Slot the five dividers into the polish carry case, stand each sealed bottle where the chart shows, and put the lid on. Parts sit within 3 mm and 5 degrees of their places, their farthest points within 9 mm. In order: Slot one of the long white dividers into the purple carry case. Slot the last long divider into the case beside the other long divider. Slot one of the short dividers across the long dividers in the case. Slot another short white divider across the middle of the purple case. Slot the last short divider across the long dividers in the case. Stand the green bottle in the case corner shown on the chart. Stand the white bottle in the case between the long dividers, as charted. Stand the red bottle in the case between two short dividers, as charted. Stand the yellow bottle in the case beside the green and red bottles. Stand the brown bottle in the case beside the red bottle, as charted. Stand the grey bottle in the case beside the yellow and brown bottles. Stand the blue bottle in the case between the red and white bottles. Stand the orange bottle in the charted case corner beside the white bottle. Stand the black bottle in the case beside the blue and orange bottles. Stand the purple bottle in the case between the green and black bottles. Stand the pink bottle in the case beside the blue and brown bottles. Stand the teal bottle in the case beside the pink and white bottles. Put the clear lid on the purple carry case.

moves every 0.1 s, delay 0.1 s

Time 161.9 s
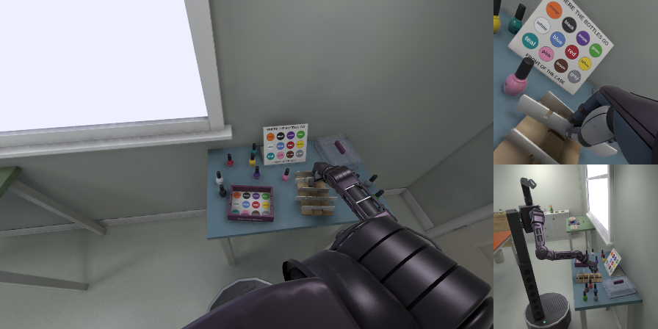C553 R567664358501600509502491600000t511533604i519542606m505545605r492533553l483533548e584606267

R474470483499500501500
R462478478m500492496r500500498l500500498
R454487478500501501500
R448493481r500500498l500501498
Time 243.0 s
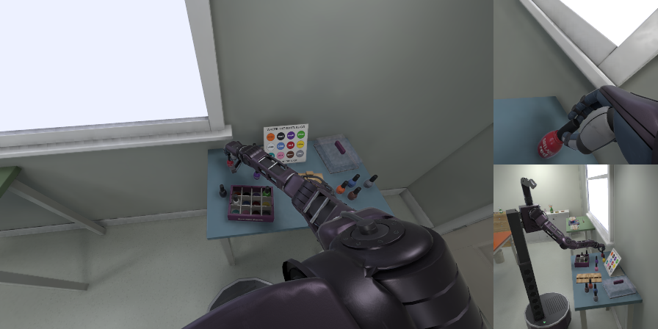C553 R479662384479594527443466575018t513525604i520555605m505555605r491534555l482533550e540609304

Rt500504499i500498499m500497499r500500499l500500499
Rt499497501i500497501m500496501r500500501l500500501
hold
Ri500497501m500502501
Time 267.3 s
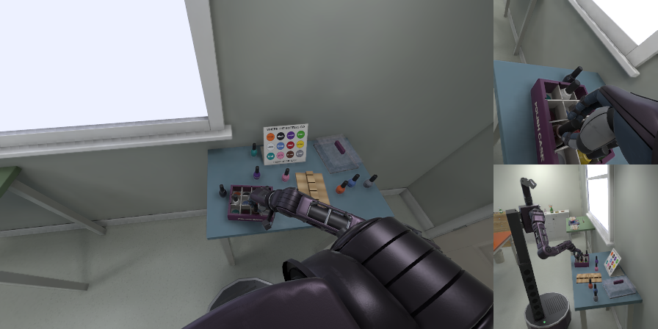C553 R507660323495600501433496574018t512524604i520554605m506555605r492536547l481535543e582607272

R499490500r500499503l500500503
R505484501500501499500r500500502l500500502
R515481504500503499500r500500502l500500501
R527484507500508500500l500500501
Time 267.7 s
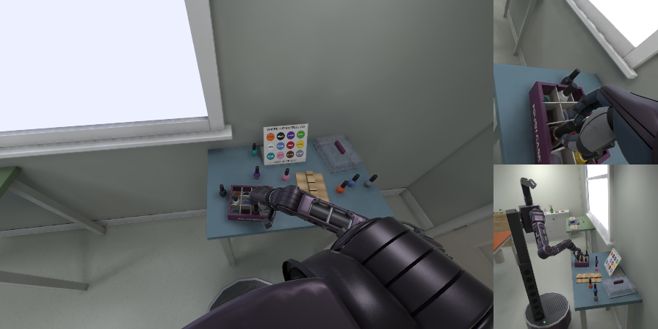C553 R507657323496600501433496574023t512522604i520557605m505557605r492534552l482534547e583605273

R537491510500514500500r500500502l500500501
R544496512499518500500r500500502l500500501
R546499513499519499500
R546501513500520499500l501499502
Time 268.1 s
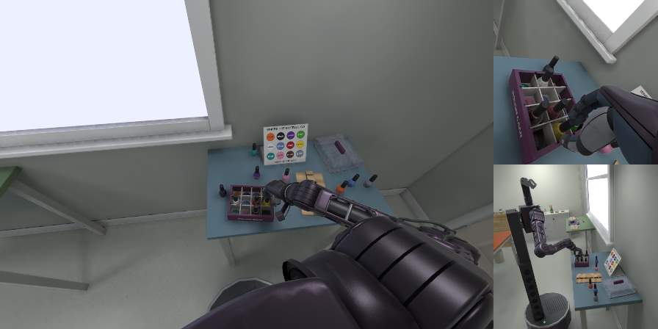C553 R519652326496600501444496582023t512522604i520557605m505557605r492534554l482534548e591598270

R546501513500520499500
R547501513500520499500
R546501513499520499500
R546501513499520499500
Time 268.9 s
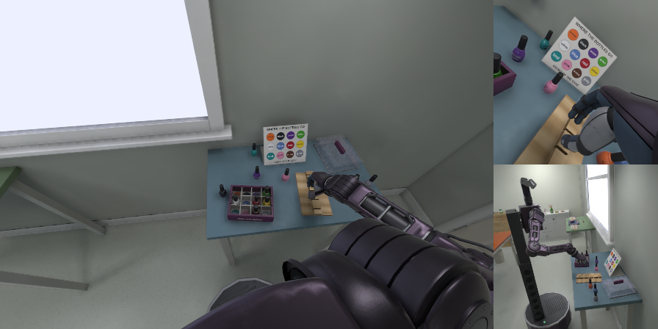C553 R561653338497600501500499600023t512521604i520557605m505557605r492534555l482532550e596593258

R546501513499520499500e501499502
R546500513500520499500e500500504
R545500513500520499500
R545500513499519499500
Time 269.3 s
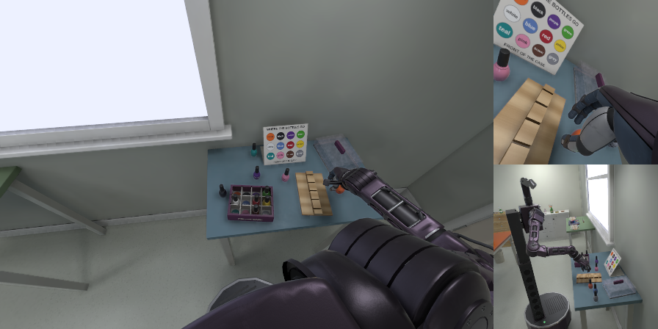C553 R577653343498600501524500597023t512521604i520557605m505557605r492534555l482532550e596593258

R546500513499520499500
R546500513500520499500
R545500513500520499500
R545500513499519498500
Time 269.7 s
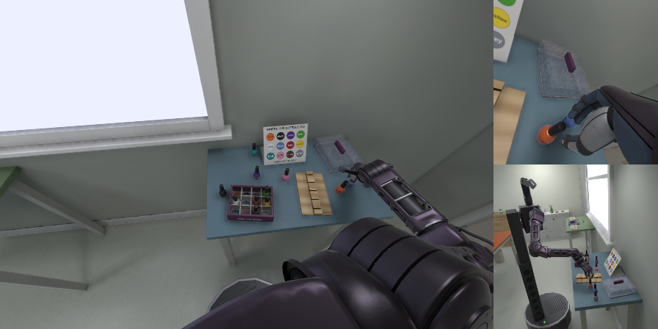C553 R599653349498600501554500584023t512521604i520557605m505557605r492534555l482532550e595594263

R545500513499519498500
R542500512500517499500
R538500511500513499500
R529500509500508499500
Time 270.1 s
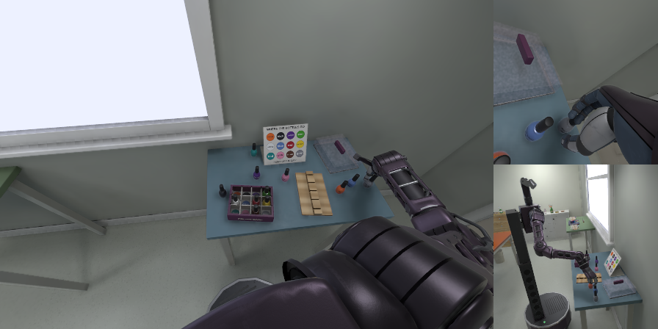C553 R616654353499600500572501569023t512521604i520557605m505557605r492534555l482532550e593594272

R521499506500505499500
R512500503
R505499501
hold
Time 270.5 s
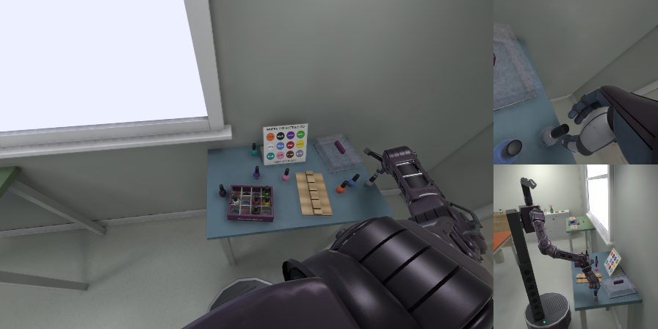C553 R628654357499600500579501561023t512521604i520557605m505557605r492534555l482532550e592592279

hold
hold
R498504500
R498508501
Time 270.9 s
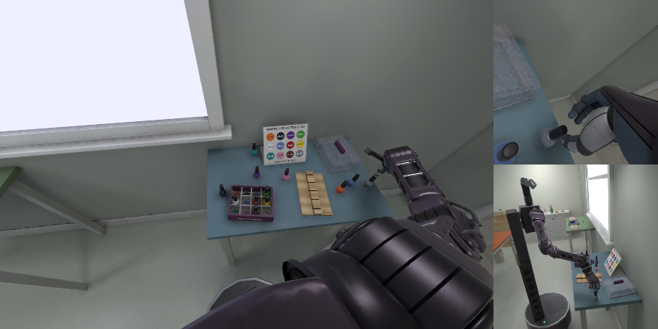C553 R629654357500600500579500561023t512521604i520557605m505557605r492534555l482532550e592592279

R498512501
R498513500i500499500m500499500
R498512499t501505499m500497499l500500499
R499509499t500502500i500497500m500497500l500501500
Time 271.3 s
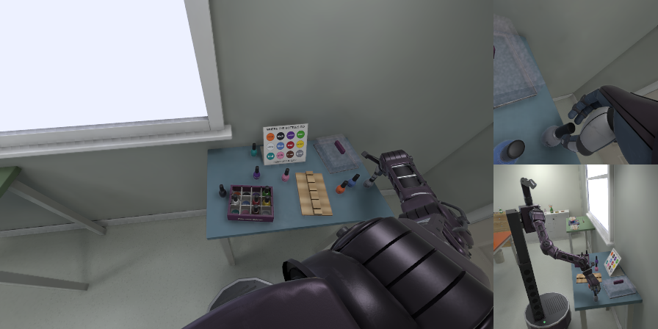C553 R628659357500600500579500561023t512522604i520557605m505557605r492534555l482532550e589594281

R499505499t500504499i500499500m500498499
Rt500500501i500499500m500499500
Rt500503500i500499500m500498500
Ri500496500m500496500l500499500
Rt500504500m500496500
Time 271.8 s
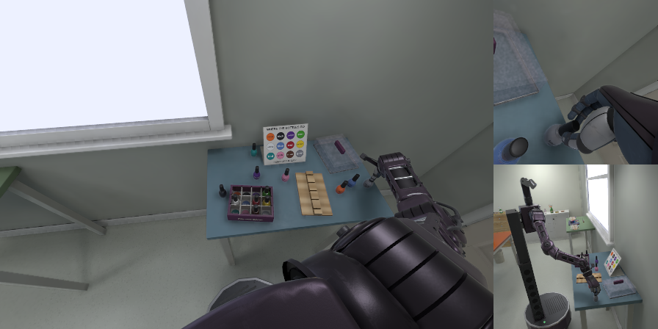C553 R628661357500600500579500561017t513525604i520555605m505554605r492534555l482533550e588595282

Rt500501500i500498500m500499500
Rt500504499m500499500
Rt500505498m500498499r500500498l501500498
Rt500504499m500498499
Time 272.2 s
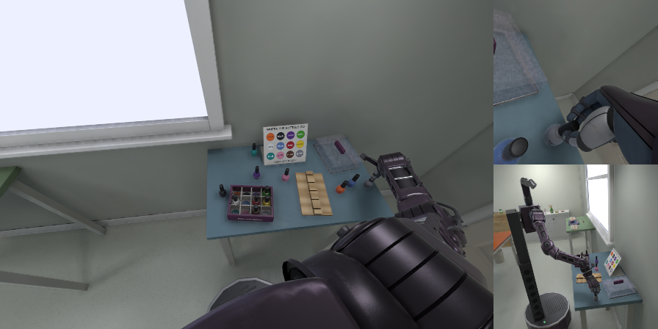C553 R628661357500600500579500561012t513527604i520552605m505552605r492534555l482532550e588595282

R499498500t500504499i500498499m500496498r500500497l501500498
R499492500l500500498
R498485500500499500500t500505499r500500498l500500498e508491496
R496475499500497500500t500507498i499498500m499496499r500500498l500500498
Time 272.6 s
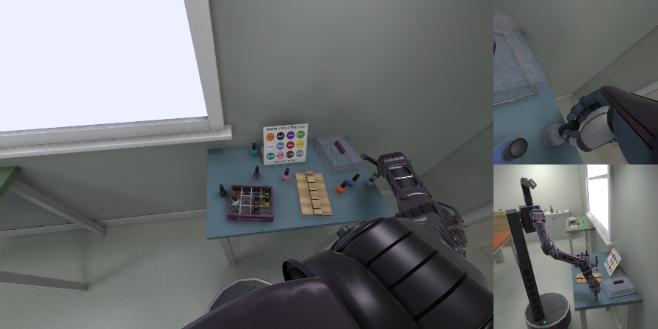C553 R628661357500600500579500561011t513528604i520552605m506552605r492534553l483532548e589595282

R492467499500494500500r500500498l500500498
R483461501500489500500r500500498
R473461502500484500500t500508498i500497499m500495498r500500498l500501498
R462466502500481500500t500509497i500496498m500494497r500501498
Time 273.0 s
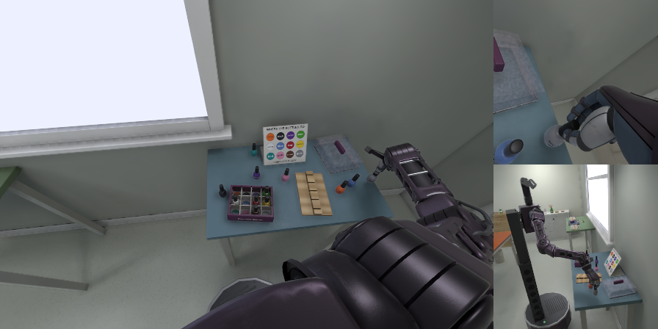C553 R626650357500600500576500566010t513529604i519552605m505551605r492534551l482533546e595589276

R455474502500480500500
R450482501500480501500t500510497i499496499m500493498l500501499
R448488499500480501500r499501499
R447493497500481501500e503496496
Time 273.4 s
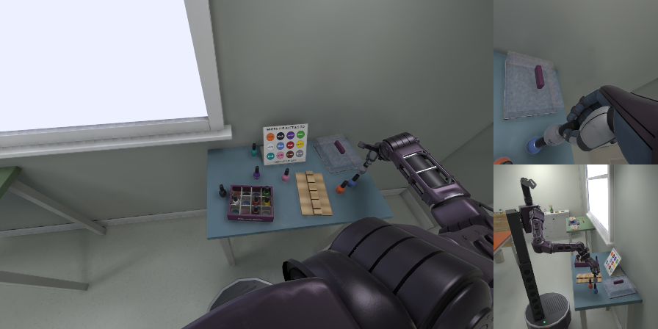C553 R608637358500600500553500585009t513529604i520551604m505551605r492534548l482534544e599585271

R447496496500481500500
R447497494500480500500
R447497491499480501500t500509497m500494497r500501499l500501499
R447497489499480501500
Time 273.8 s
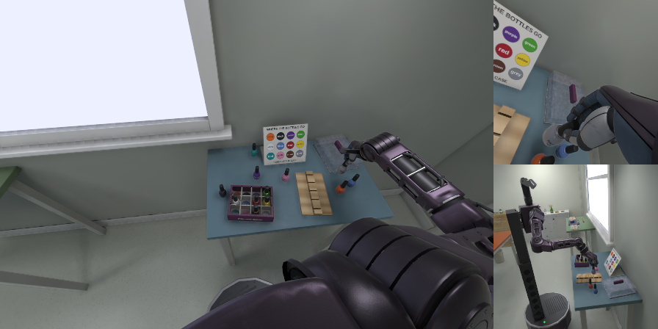C553 R587634357501600500527499596009t513529604i519551605m505551606r491535548l482534543e599584269

R448496487500480501500i500497499
R448496485500480501500e502495503
R449496483500480500500
R449496481500480500500
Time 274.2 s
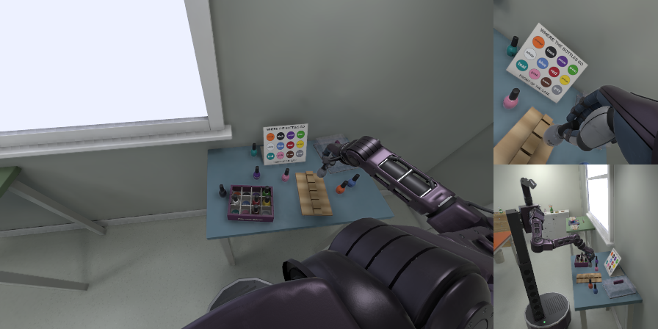C553 R569633352500600500503500600009t513529604i520551605m505551605r491536547l482535542e600583269

R450497480500480501500
R451497478500480501500
R453496476500480501500
R453496473500480500500e499493513
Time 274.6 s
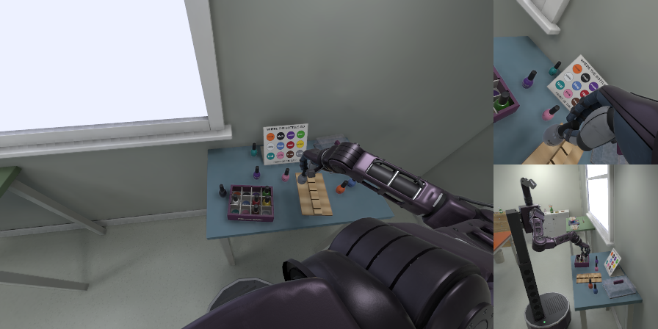C553 R546632343500600500471500596009t513529604i520551605m506551605r491536547l482535542e600582272

R454497472500480500500
R456499471499480501500
R459503472499481501500
R465509475500485500500
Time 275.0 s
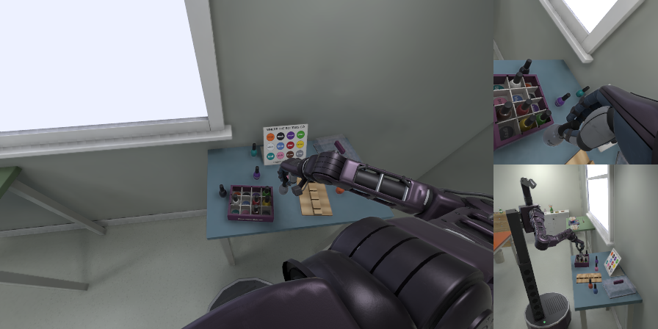C553 R528631331500600500446500584009t513529604i520551605m506551605r491536547l482535542e599581278

R473514479500490500500
R483516487500494501500
R492515494
R497509498
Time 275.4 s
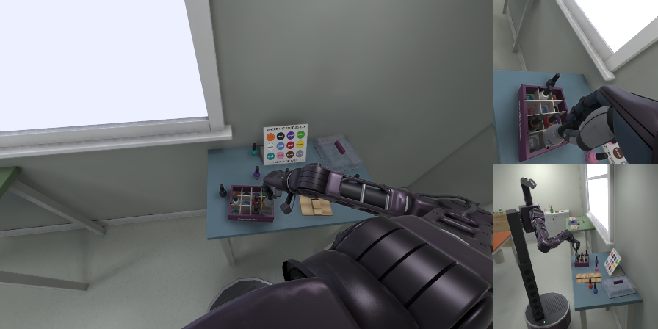C553 R517636323500600500433500574009t513529604i520551605m506551605r491536547l482535542e595588279

hold
hold
R499500500
hold
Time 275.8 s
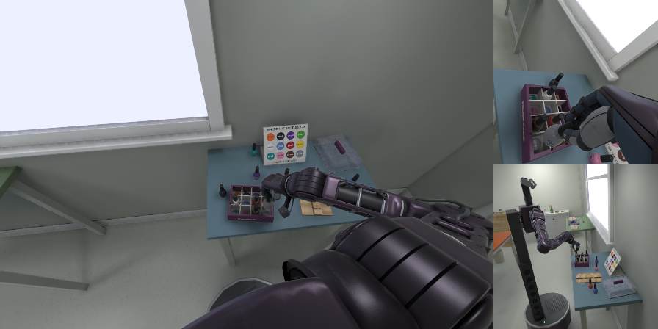C553 R516638322500600500432500574009t513529604i520551605m506551605r491536547l482535542e594589279

hold
R499506500
R500514500501500500500
R500522500502500500500
R500528500502500500500
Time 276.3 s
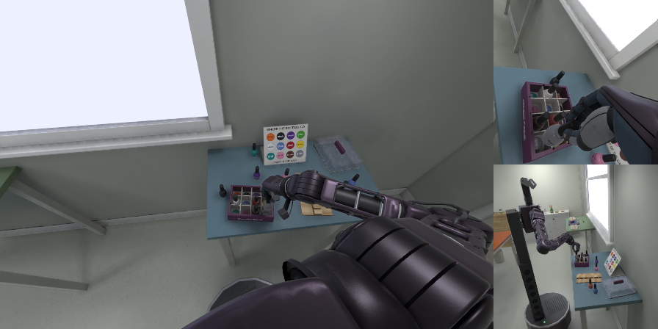C553 R517641322500600501432499574009t513529604i520551605m506551605r491536547l482535542e594591277

R499531500
R499530500
R499527500
R499522499
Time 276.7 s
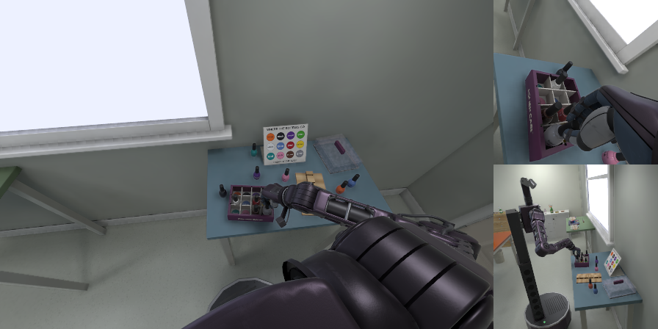C553 R517653323500600502432498574009t513529604i520551605m506551605r491536547l482535542e591597273

R499515499
R499509499
R499504500
R499501500
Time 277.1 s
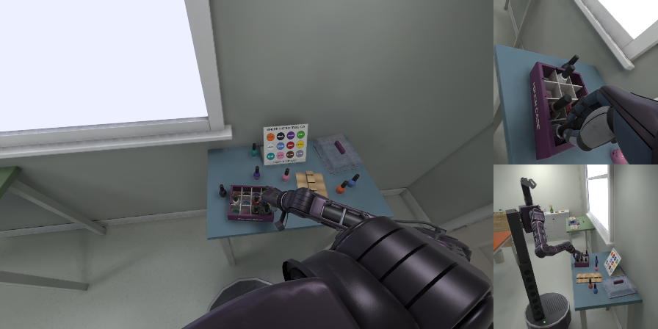C553 R517660322499600502432498574009t513529604i520550605m506551605r491536547l482535542e589600271

Rt499510497m499493497
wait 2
Rt500505499i500499500m500496499
Rt501500500i500501500m501500500
Rt500498500i500502500m501502500
R499501500500500500500t500496500i500504500m500504500
hold
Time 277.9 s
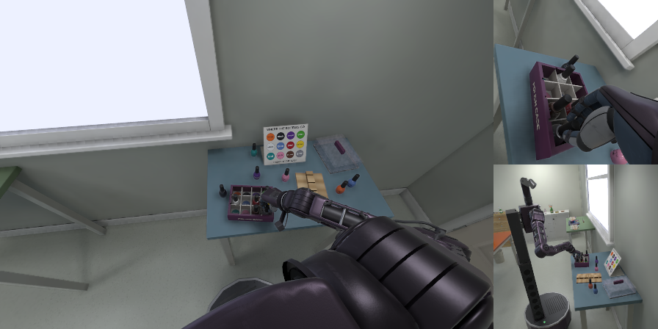C553 R517660322499600502432498574013t513527604i520552605m506552605r491536547l482535542e589600271

Ri500501500
Rt500498500i500501500m500501500r500499504l500499503
Rm500501500r500499503
R499496500t500497500i500503500m500503500r500498506l501498505
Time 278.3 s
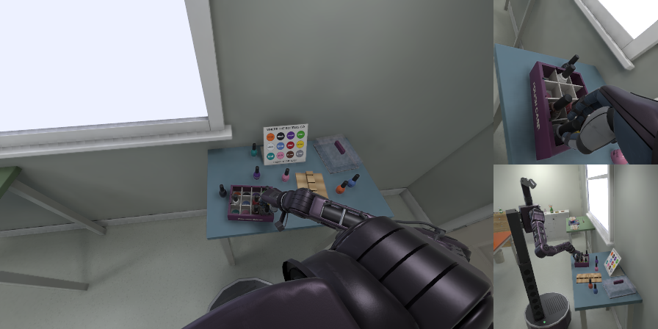C553 R517661322499600502432498574018t513524604i520554605m505555605r491535549l481535544e588600271

R499490500r500500503l500499502
R499482500r500500503l501498503
R500475500r500500502
R499475500r500499503l501499502
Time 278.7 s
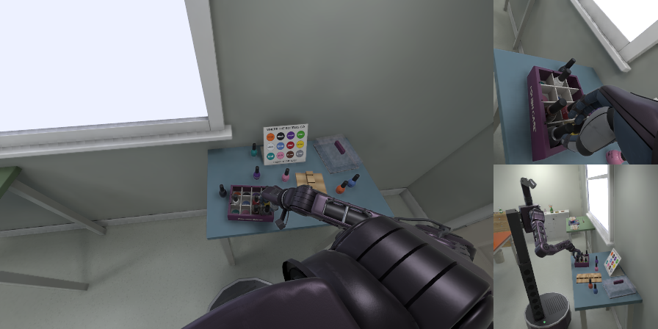C553 R517655323499600503432498574023t513522604i520557605m505558605r491534553l482533548e590599272

R499479500r500500502l500500501
R499487500r500500501
R499494500l500501501
hold
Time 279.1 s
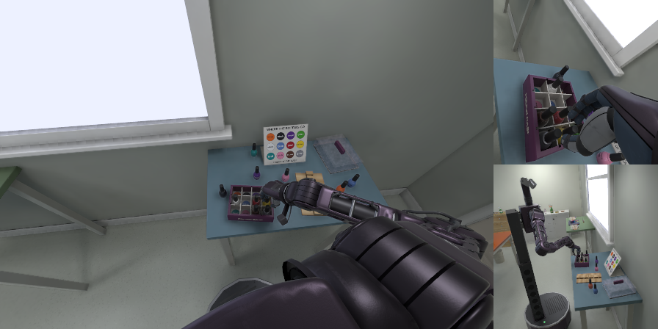C553 R517648323499600503432498574023t513522604i520557605m505558605r492534555l482532549e592595274

hold
hold
B502495500
B504486500
R500500501 B507475500
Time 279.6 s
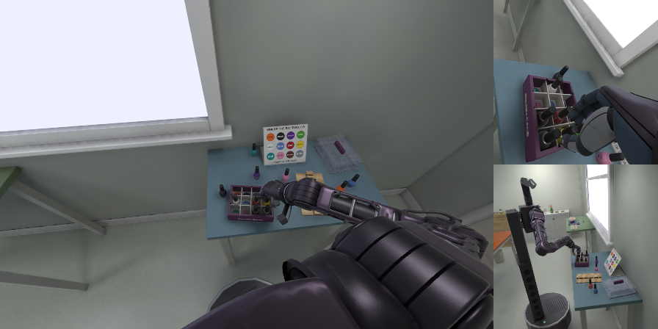C553 R517648323499600503432498574023t513521604i520557605m505558605r492534555l482533550e593595275

B509465500
B512457500
B514451500
B515447499
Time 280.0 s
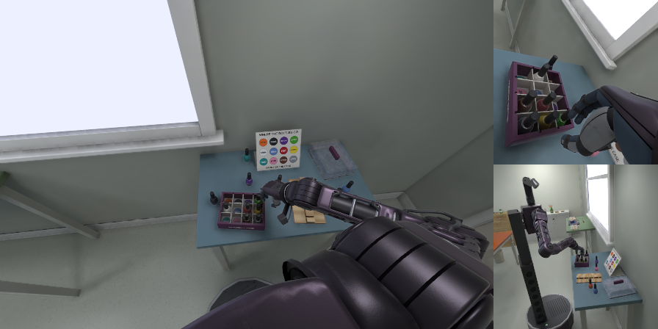C553 R517648323499600503432498574023t513521604i520557605m505558605r492534555l482533550e595594277

B516444499
B516443500
B516444500
B514448500
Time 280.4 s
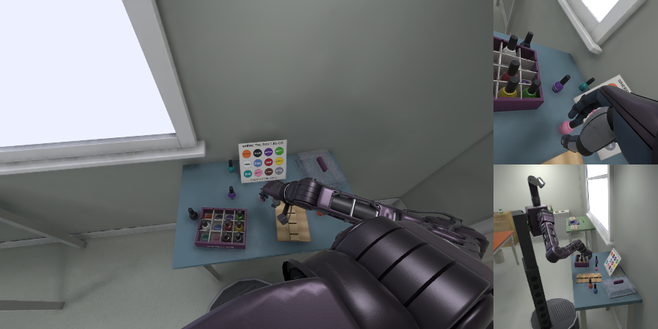C553 R517648323499600502432498574023t513521604i520557605m505558605r492534555l482533550e592594274

B513454500
B511460500
B509468500
B506478500
